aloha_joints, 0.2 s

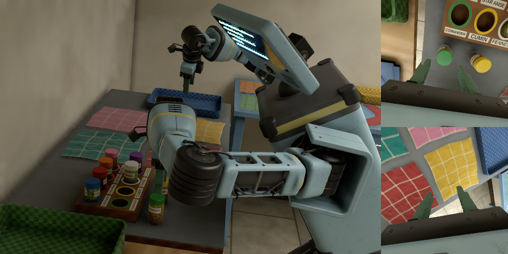R joints 157 70 -105 109 -91 115 -136, 449 -461 230, 2 -35 -94, -18 -92 34, 54. L joints 128 38 -87 115 -83 94 -103, 454 141 121, 1 1 -100, -1 -100 -1, 60. Torso joints 339. Base. Camera 329 1273 720, 5 -93 -35, -99 -9 11
[2.237, 0.658, -1.519, 2.002, -1.452, 1.648, -1.805, 0.55, 2.736, 1.218, -1.830, 1.898, -1.590, 2.001, -2.380, 0.49, 0.339, 0.000, 0.000, 0.000]

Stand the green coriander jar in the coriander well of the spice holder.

[2.226, 0.659, -1.525, 2.001, -1.465, 1.640, -1.808, 0.55, 2.736, 1.217, -1.830, 1.897, -1.590, 2.001, -2.380, 0.49, 0.339, 0.000, 0.000, 0.000]
